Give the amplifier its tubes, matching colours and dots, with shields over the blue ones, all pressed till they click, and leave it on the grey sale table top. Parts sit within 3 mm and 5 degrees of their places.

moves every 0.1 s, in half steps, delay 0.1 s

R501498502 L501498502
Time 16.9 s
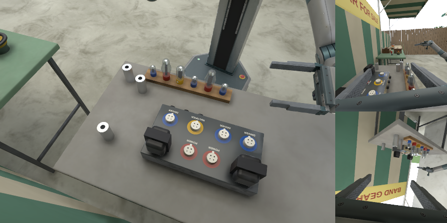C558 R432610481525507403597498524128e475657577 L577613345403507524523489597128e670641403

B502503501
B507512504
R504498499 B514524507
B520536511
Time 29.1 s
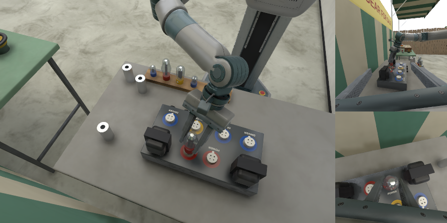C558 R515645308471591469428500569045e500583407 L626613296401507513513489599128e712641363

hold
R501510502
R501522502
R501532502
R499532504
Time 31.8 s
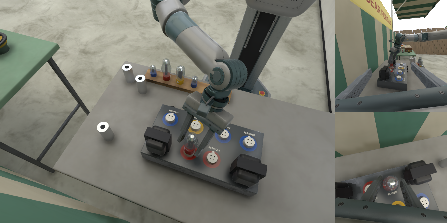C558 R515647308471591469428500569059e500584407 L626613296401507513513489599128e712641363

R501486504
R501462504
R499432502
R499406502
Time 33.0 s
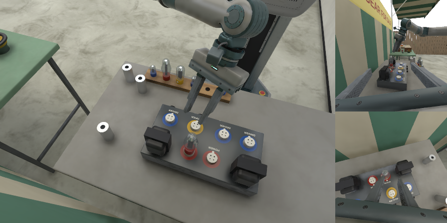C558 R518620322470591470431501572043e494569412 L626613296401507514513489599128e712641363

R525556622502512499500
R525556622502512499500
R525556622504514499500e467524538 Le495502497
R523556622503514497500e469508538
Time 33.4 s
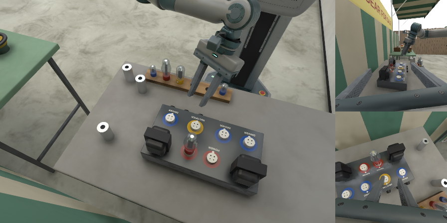C558 R523629343468591472436501577043e485575421 L626613296401507514513489599128e711641363

R525556624503514497500e472504535
R525556624501512498500e477496531
R525556624502512499500e480502526
R525554622502512499500e482500524
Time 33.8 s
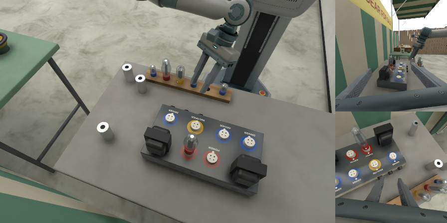C558 R527639364466591475443501582043e480576427 L626613296401507514513489599128e711641363

R525556622503514497500e488506518
R524554620503514497500e493510512
R522550610503512497500e496502507
R518540590502508499500e500498500
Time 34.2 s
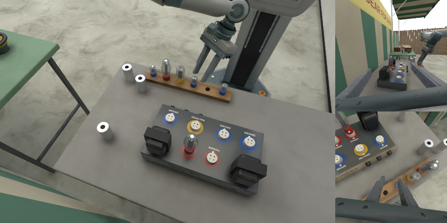C558 R531648385465591479449501586043e477576431 L626613296401507513513489599128e711641363

R512524559502506499500
R507514533
hold
hold
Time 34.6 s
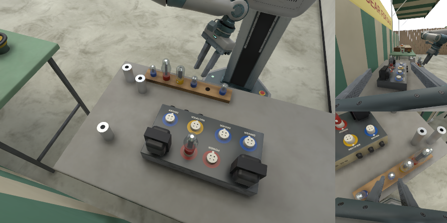C558 R533653395464591480452500588043e477577431 L626613296401507513513489599128e711641363

hold
hold
R494514500
R486532495
R479552493
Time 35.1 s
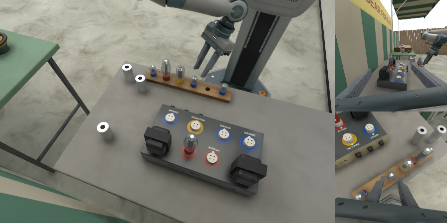C558 R533654395465592481452500588043e477577431 L626613296401507513513489599128e711641363

R476560490
R479554491
R483542492
R486532495
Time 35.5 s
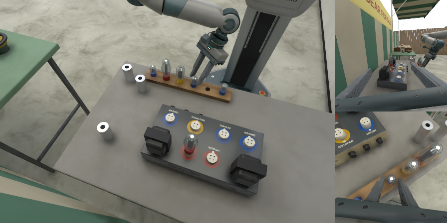C558 R529664393465592481452500588043e475583434 L625613296401507513513489599128e711641363

R489526497
R491516498
hold
hold
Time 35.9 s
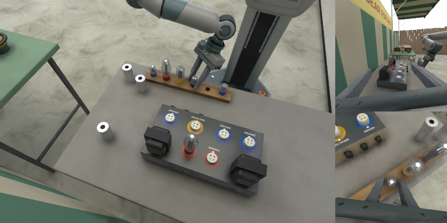C558 R527669392465592481452500588043e475587435 L626613296401507513513489599128e711641363

hold
R501498502500500500460
R501498502500500500460
R501498502500500500472
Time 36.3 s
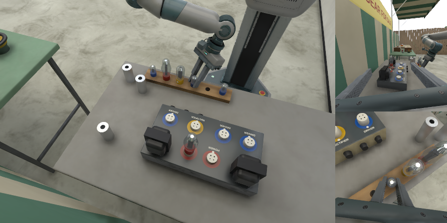C558 R527669392465592481452500588028e475587436 L626613296401507513513489599128e711641363

hold
R501492502
R501478502
R501462502
R499450502
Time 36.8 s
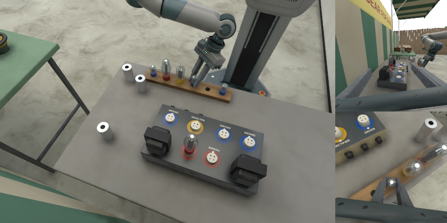C558 R527667392465592481452500588028e475586435 L625613296401507513513489599128e711641363

R499446502
R499450502e496460501
R501462502
R501478502
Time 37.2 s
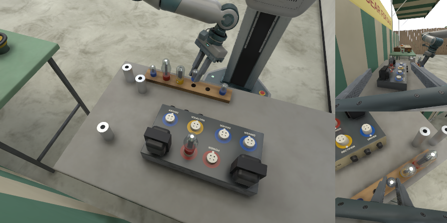C558 R527658392465592481452500588028e474580436 L625613296401507513513489599128e711641363

hold
hold
hold
R486492479498494501500
R472486452498486501500
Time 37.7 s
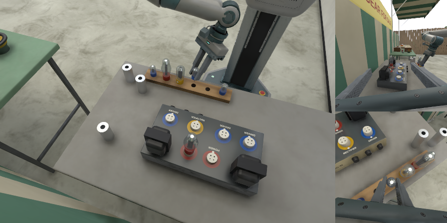C558 R527656392465592481452500588028e474578435 L625613296401507513513489599128e711641363

R456478423500478500500
R448476406499472498500
R441472398498468499500
R440470394498466499500
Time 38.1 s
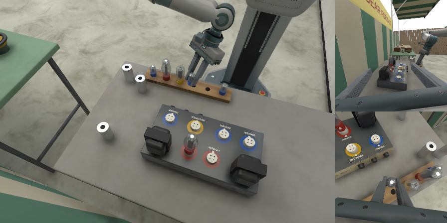C558 R521654380467592478443499582028e472574438 L626613296401507513513489599128e711641363

R440470394498468501500
R442470394498468501500e503476497
R442470394498468501500
R443470397498468501500
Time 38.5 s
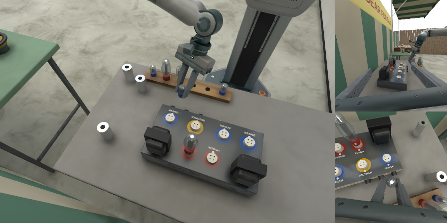C558 R510649361473592472427500569028e471570440 L625613296401507513513489599128e711641363

R450472408498472501500
R460478428496478501500
R476486457498486501500
R489494482
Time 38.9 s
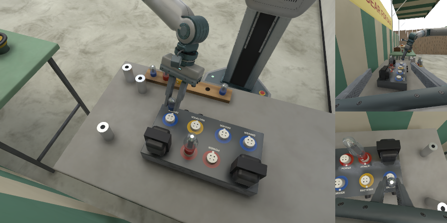C558 R501644344478592467417500555028e473568438 L625613296401507513513489599128e711641363

hold
R501498502498500501500
hold
hold
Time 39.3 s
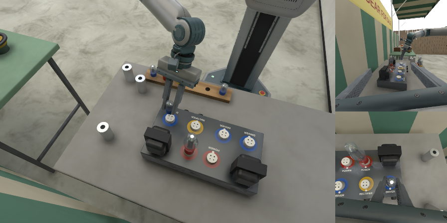C558 R500644341479592466415500553028e473568438 L626613296401507513513489599128e711641363

R499518502
R501538502
R501544502500498500500
R501534502
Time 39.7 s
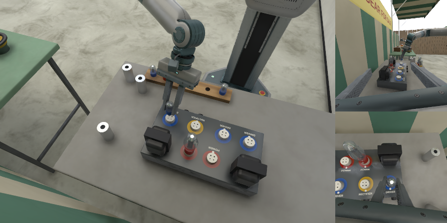C558 R500647341479592466415500553028e473570438 L626613296401507513513489599128e711641363

R499524504
R499520504
hold
hold
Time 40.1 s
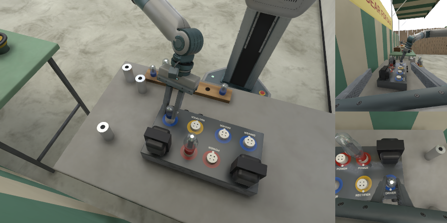C558 R500652341479591465415500552028e473573437 L625613296401507513513489599128e711641363

hold
hold
R499510502
R501522502
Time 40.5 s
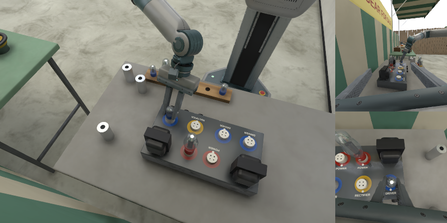C558 R500653341479591465414500552028e473573437 L626613296401507513513489599128e711641363

R501532502
R499532502
R499534504
R499532504
